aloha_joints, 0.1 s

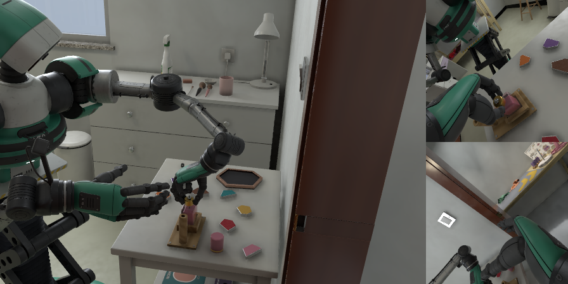R joints 37 20 -2 111 68 -59 62, 583 -93 301, 10 99 -8, 99 -10 -5, 96, tips 15 -12 123, 21 106 124, 4 106 125, -13 107 122, -28 104 102. L joints 104 26 -103 58 126 -107 -133, 528 170 94, 0 -2 -100, 97 25 -1, 20, tips 15 -30 124, 24 -65 125, 6 -65 125, -10 -42 56, -22 -42 51. Torso joints 194. Camera 1058 -648 708, -45 79 -41, 86 51 4
[1.807, 0.461, -1.804, 1.007, 2.203, -1.868, -2.327, 0.20, 0.015, -0.030, 0.124, 0.024, -0.065, 0.125, 0.006, -0.065, 0.125, -0.010, -0.042, 0.056, -0.022, -0.042, 0.051, 0.646, 0.346, -0.039, 1.941, 1.186, -1.029, 1.083, 1.00, 0.015, -0.012, 0.123, 0.021, 0.106, 0.124, 0.004, 0.106, 0.125, -0.013, 0.107, 0.122, -0.028, 0.104, 0.102, 0.194]

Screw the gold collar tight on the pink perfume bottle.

[1.826, 0.381, -1.850, 0.982, 2.108, -1.959, -2.575, 0.05, 0.015, -0.039, 0.121, 0.023, -0.061, 0.124, 0.006, -0.060, 0.123, -0.010, -0.043, 0.056, -0.022, -0.042, 0.051, 0.642, 0.345, -0.039, 1.940, 1.187, -1.028, 1.080, 1.00, 0.015, -0.012, 0.123, 0.021, 0.106, 0.124, 0.004, 0.106, 0.125, -0.013, 0.107, 0.122, -0.028, 0.104, 0.102, 0.195]
